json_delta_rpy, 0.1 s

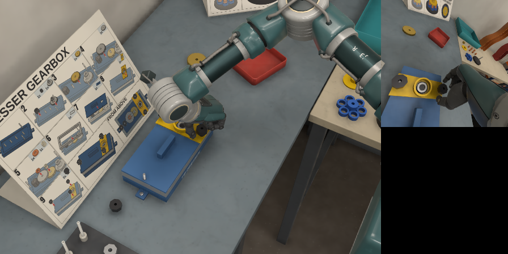R 514 -168 75, 0 0 -100, -34 -94 0, 24, tips 15 20 125, 15 74 126, 6 44 74, -10 40 66, -21 39 59. Base. Camera 171 486 1043, 30 -53 -79, -87 -50 0

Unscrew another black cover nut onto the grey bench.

{"arm": {"grip": 0.24, "thumb": {"thumb_x": 0.0, "thumb_y": 3.0, "thumb_z": 0.0}, "index": {"index_x": 0.0, "index_y": -2.9, "index_z": 0.0}}}
